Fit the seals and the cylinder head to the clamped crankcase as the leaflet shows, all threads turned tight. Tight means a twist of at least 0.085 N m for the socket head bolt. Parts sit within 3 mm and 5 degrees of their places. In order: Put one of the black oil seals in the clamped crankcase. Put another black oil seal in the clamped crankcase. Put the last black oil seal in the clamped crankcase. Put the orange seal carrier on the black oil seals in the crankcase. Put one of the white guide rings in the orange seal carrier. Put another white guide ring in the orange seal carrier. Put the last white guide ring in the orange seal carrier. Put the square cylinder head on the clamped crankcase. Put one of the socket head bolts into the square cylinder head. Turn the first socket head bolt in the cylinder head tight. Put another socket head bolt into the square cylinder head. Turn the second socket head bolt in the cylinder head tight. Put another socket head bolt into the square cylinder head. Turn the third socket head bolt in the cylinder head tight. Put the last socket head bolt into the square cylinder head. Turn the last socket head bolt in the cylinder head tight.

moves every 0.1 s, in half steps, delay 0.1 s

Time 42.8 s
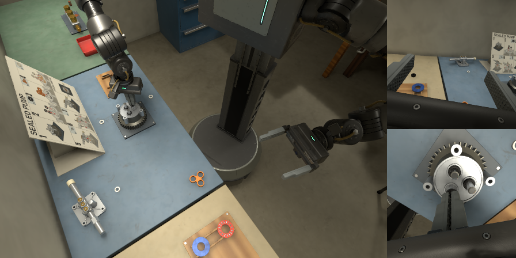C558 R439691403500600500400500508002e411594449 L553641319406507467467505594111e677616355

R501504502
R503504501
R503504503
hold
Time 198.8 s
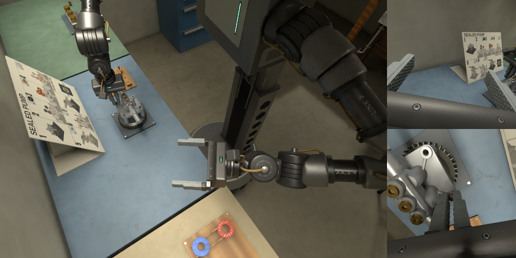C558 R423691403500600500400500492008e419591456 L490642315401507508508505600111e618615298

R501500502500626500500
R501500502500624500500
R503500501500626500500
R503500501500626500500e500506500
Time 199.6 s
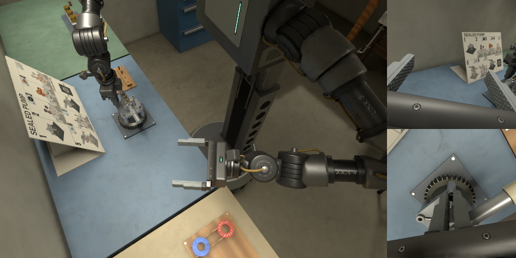C558 R423691403500600500513500599009e418598458 L490642315401507508508505600111e617615298

R500500500500628500500e501494497
R500500500500628500500e501492497
R501500502500626500500e499504498
R501498502502626499500e501502502
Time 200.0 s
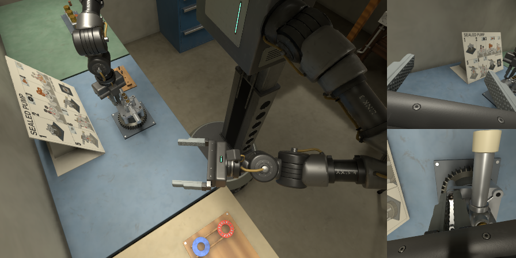C558 R423691403500600500585500552008e419597458 L490642315401507508508505600111e617615298

R501500502502628499500e501502497
R501500502500612500500e501494502
R501500502500582500500
R503500501500548500500
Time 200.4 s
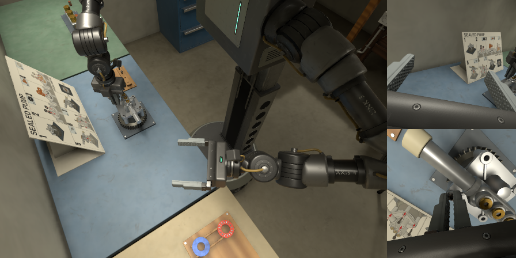C558 R423691403500600500599500484008e419597458 L490641315401507508508505600111e617615298

R502498499500522500500
hold
hold
hold
R502500499499514498500
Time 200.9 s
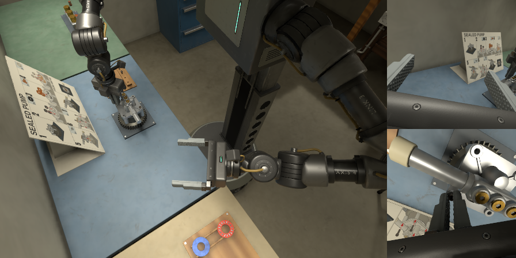C558 R423691403500600500595500469008e419598458 L490641315401507508508505600111e618615298

R502500499499526498500
R500500500500526500500e500498500
R500500500500518500500
R501500502500510500500
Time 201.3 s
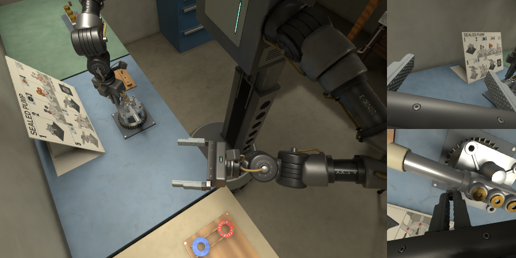C558 R423691403500600500590500456008e419598458 L490641315401507508508505600111e618615298

hold
hold
hold
R502500499500502500510
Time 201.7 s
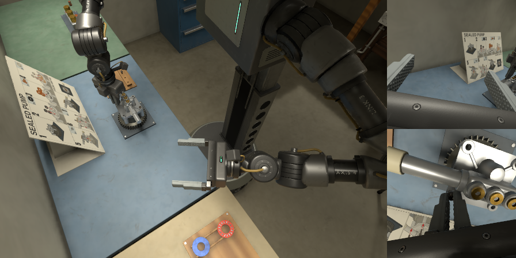C558 R423691403500600500589500454008e419598458 L490641315401507508508505600111e618615298

R502500499500502500504
hold
hold
R498496501e500488500
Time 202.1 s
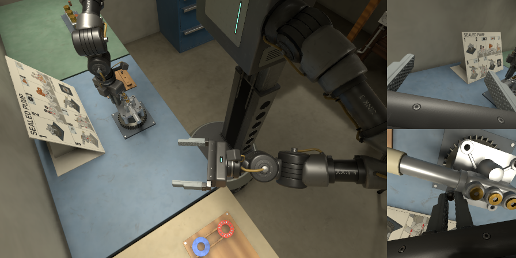C558 R423691403500600500588500453012e419598458 L490641315401507508508505600111e618615298

R498484501e499474498
R500468500e498460496
R503450501e498448501
R500436504500494500510e500438504
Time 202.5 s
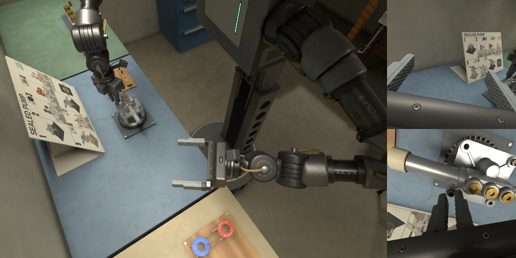C558 R423687403500600500588500453012e418594458 L490641315401507508508505600111e618615298

R496432526500470500500e494436526
R491438551500442500500e489440550
R486460580500420500500e484454574
R484484600499408498500e484468589
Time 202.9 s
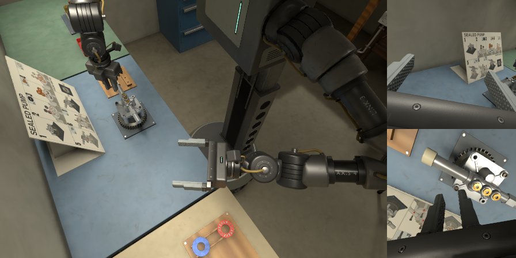C558 R422674409499600500598500479022e417581463 L490642315401507508508505600111e618615298

R482502612499402498500e486478595
R483508614500400500500
R483512614500400500500
R484514611500402500500
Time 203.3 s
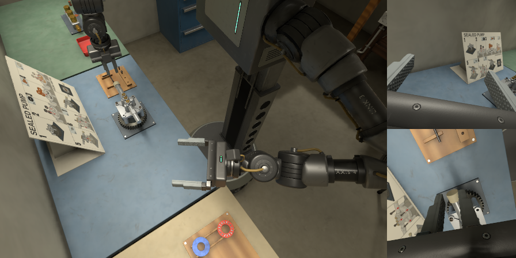C558 R418674432500600499589500546022e414576483 L490641315401507508508505600111e617615298

R482518612502400499500
R481524610501402502500
R484538600500410500500e510532596
R486556586500420500500e510554585
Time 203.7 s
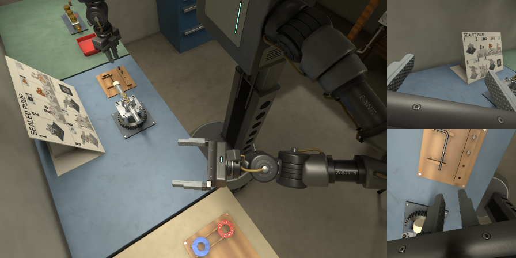C558 R415679456500600499533500595022e415578509 L490641315401507508508505600111e617615298

R489572566500436500500e508566560
R493582544501452502500e504560529
R496584526501468502500e499554507
R499580513500478500500e501558502 Le500500500
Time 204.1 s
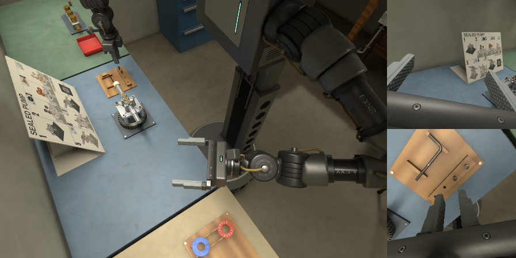C558 R413695467500600500497500600022e416591517 L490641315401507508508505600111e617615298

R500566506500486500500e502556499
R500548504e503542501
R501526502e502524499
R500508500
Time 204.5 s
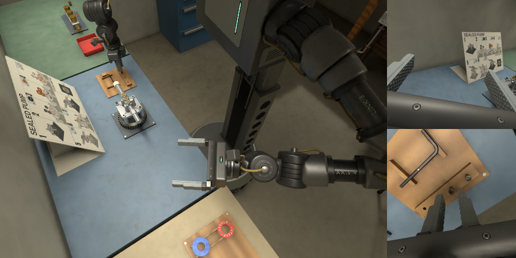C558 R413706468500600500490500600022e416600517 L490641315401507508508505600111e617615298

hold
hold
hold
R497508499
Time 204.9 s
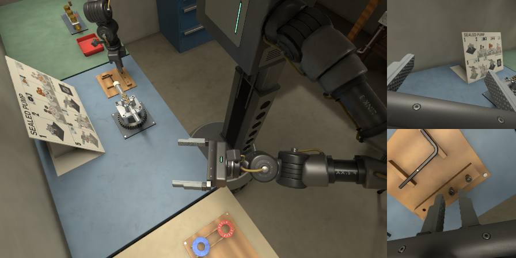C558 R413706468500600500490500600022e416600517 L490642315401507508508505600111e617615298

R497518499
R498522501
R500518500
R500510500
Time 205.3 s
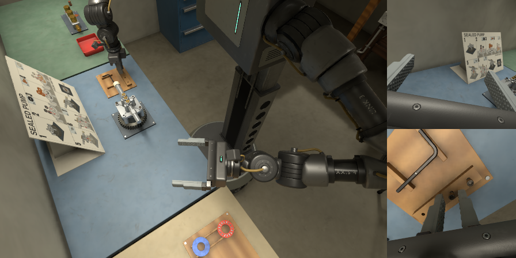C558 R412710468500600500491500600022e416602516 L490641315401507508508505600111e617615298

R500502500500498500478
hold
R500500500500500500500
hold
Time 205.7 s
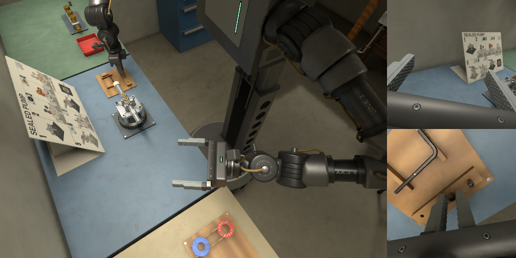C558 R412710468500600500490500599010e416602516 L490641315401507508508505600111e617615298

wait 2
R500498500
R500486500
R501470497500498500500
R505450491500494500500
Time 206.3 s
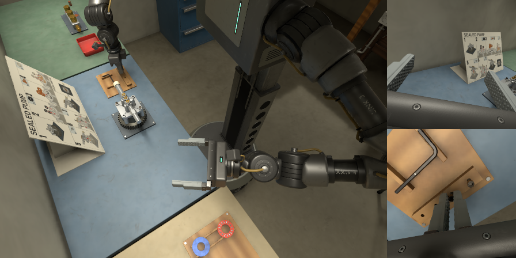C558 R412708468500600500490500599009e416601516 L490641315401507508508505600111e617615298

R510434483500486500500
R514416470500472500500
R518408460500458500500
R524412449502440499500e490436456
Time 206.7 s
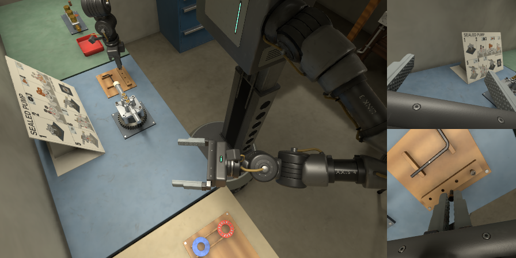C558 R414696464500600500479500598009e416594516 L490641315401507508508505600111e617615298

R528424443502424499500e490440446
R526442439500414500500e492452440
R527462441500410500500
R527478445499408498500
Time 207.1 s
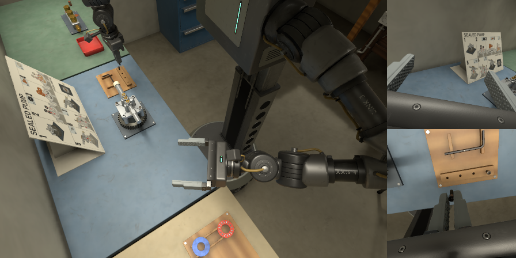C558 R420679452500600500429500570009e414581503 L490641315401507508508505600111e618615298

R525484446499406498500
R523488447500408500500
R525490446500408500500e501482436
R527490445500408500500
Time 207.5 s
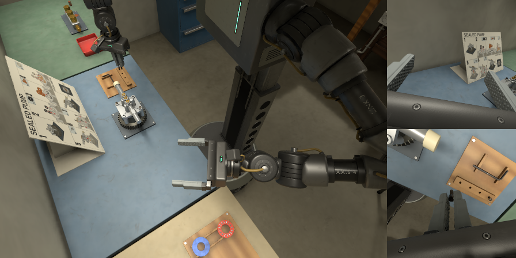C558 R425676441500600500401500512009e413578491 L490641315401507508508505600111e617615298

R526490443499408498500
R525490446499408498500
R524494449498408501500
R523496447498408501500e511484439
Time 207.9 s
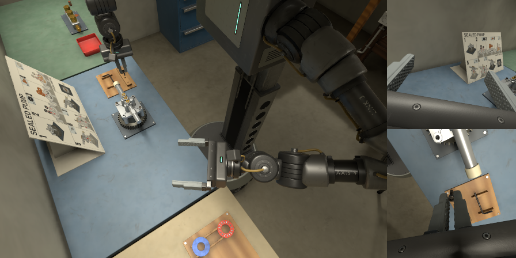C558 R430675431501600500410501456009e414576482 L490641315401507508508505600111e617615298

R525498446500408500500
R526502448500406500500
R525512450500408500500
R519530457500414500500
